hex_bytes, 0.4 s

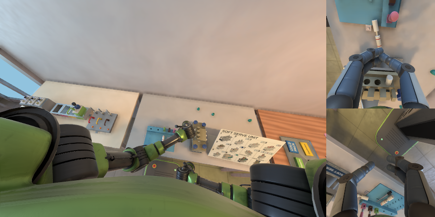R 167 947 25, 0 100 0, -82 0 -58, 26, tips 0 -22 145, 12 21 147, -12 21 146. L 174 893 298, 0 100 0, 16 0 99, 0, tips 0 5 143, 12 -3 145, -12 -3 145. Base. Camera 1022, 0 86 51, 100 0 0

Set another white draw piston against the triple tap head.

800800800800800800CAC80080080080080080080080080080F7D693E806804709B3E8008BB80E8007317FF8007317FF800800800
